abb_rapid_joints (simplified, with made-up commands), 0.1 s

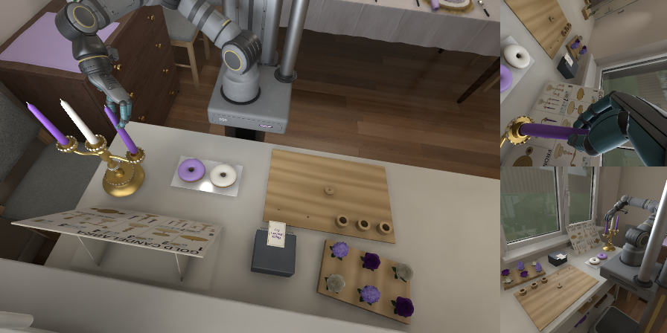R joints 112 60 99 96 -25 66 -92, 409 -249 1105, 39 -19 -90, 43 90 0, 9, tips 14 26 104, 18 47 105, 4 49 106. Torso joints 577. Base. Camera 775 108 1597, -52 -3 -86, -15 99 5
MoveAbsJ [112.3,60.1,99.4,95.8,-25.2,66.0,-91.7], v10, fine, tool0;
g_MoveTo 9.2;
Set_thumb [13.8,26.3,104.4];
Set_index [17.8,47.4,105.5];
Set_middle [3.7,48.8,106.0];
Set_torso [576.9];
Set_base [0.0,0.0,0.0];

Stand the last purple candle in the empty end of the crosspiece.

MoveAbsJ [113.8,60.8,100.1,97.8,-25.6,64.1,-92.4], v80, fine, tool0;
g_MoveTo 0.0;
Set_thumb [14.5,35.2,102.4];
Set_index [17.8,43.3,104.4];
Set_middle [3.3,44.5,103.6];
Set_base [-0.1,0.1,0.0];
